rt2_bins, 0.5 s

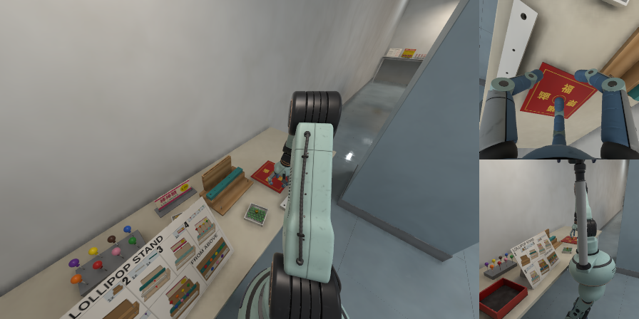R 279 -449 103, 16 -1 -99, 99 2 16, 58, tips 0 -37 147, 32 18 146, -32 19 146. Base. Camera 26 146 760, 52 -58 -63, -75 -67 0

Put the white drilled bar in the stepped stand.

0 64 81 119 130 126 124 151 128 128 128 128 128 128 128 128 128 128 128 128
